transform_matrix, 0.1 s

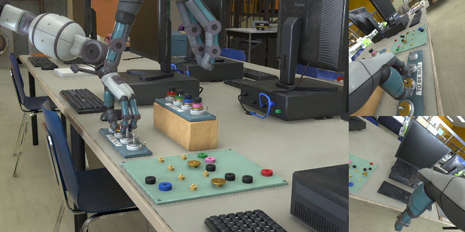R 585 -420 342, 0 0 -100, 100 0 0, 119, tips 21 -14 152, 30 130 154, 6 130 155. L 591 342 37, 2 -3 -100, -62 79 -4, 31, tips 21 -31 154, 34 -82 155, 9 -83 154. Base. Camera 459 -1159 428, 19 95 -23, 98 -20 1
right matrix: 0.000 1.000 -0.001 0.585 1.000 0.000 0.000 -0.420 0.000 -0.001 -1.000 0.342; gripper: 0.119; thumb: 0.021 -0.014 0.152; index: 0.030 0.130 0.154; middle: 0.006 0.130 0.155
left matrix: -0.787 -0.617 0.022 0.591 -0.618 0.786 -0.030 0.342 0.001 -0.038 -0.999 0.037; gripper: 0.031; thumb: 0.021 -0.031 0.154; index: 0.034 -0.082 0.155; middle: 0.009 -0.083 0.154
base: 0.000 0.000 0.000

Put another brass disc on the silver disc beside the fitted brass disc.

right matrix: 0.001 1.000 -0.001 0.585 1.000 -0.001 0.000 -0.420 0.000 -0.001 -1.000 0.342
left matrix: -0.787 -0.617 0.023 0.591 -0.618 0.786 -0.031 0.342 0.001 -0.038 -0.999 0.055; gripper: 0.033; thumb: 0.021 -0.029 0.154; index: 0.034 -0.084 0.155; middle: 0.009 -0.085 0.155
